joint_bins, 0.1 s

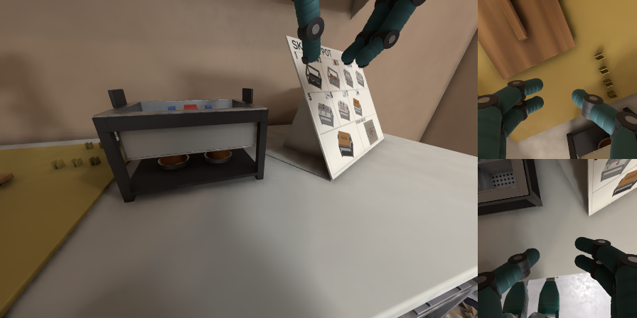R joints 114 75 -62 135 -77 94 -2, 375 -160 216, 20 0 -98, 0 -100 0, 40, tips 0 -29 145, 12 28 147, -12 28 147. L joints 106 90 -76 112 -82 87 23, 471 327 157, 7 6 -100, 91 -41 4, 32, tips 0 25 145, 12 -24 146, -12 -23 146. Torso joints 418. Base. Camera 191 -17 180, 89 -17 -43, -19 -98 0

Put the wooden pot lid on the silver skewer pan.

128 128 128 128 128 128 128 80 128 128 128 128 128 128 128 128 128 122 136 127 125 128 125 132 65 128 128 128 128 128 128 128 128 128 128 128 128 128
